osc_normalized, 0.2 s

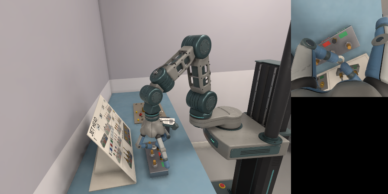R 482 175 92, 0 -1 -100, 94 35 -1, 14, tips 0 -16 128, 116 0 145, 0 17 128, -119 0 143. Base. Camera 521 764 568, -3 -94 -35, -100 5 -6

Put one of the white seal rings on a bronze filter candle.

[0.011, 0.118, -0.031, 0.000, 0.000, 0.000, 0.86, 0.000, 0.000, 0.000, 0.000, 0.000, 0.000, 0.000, 0.000, 0.000, 0.000, 0.000, 0.000, 0.000, 0.000, 0.000]
